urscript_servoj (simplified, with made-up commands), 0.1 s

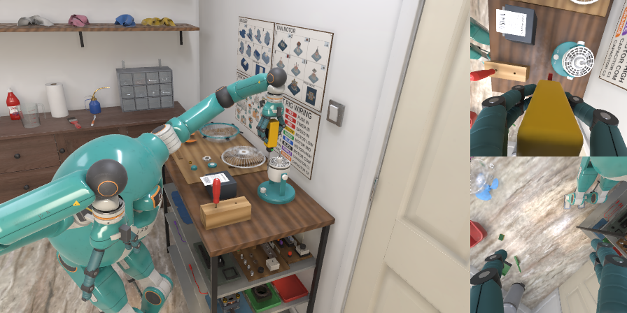R joints 45 111 12 112 127 -115 -48, 323 -380 276, -12 0 -99, 0 100 0, 126, tips 0 -75 146, 12 74 147, -12 74 147. L joints 136 90 -81 86 -68 115 80, 469 381 320, -2 -1 -100, 64 77 -2, 36, tips 0 27 145, 12 -25 146, -12 -27 147. Torso joints 400. Base. Camera 749 -791 821, -31 84 -44, 93 36 3
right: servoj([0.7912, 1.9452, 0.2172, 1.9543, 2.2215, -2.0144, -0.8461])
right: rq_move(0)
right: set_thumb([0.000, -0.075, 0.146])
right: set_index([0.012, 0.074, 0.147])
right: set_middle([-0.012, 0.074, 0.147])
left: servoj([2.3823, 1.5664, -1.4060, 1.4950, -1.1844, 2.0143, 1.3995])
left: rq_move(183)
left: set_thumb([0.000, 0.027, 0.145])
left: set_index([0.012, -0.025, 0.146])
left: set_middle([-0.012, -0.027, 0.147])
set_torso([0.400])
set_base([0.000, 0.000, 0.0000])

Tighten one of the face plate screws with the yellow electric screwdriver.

right: servoj([0.7902, 1.9427, 0.2163, 1.9553, 2.2194, -2.0145, -0.8458])
left: servoj([2.4972, 1.5102, -1.5860, 1.2617, -1.2390, 2.0144, 1.1881])
left: rq_move(213)
left: set_thumb([0.000, -0.002, 0.133])
left: set_index([0.012, -0.003, 0.139])
left: set_middle([-0.012, -0.004, 0.139])
set_base([0.000, 0.000, 0.0001])
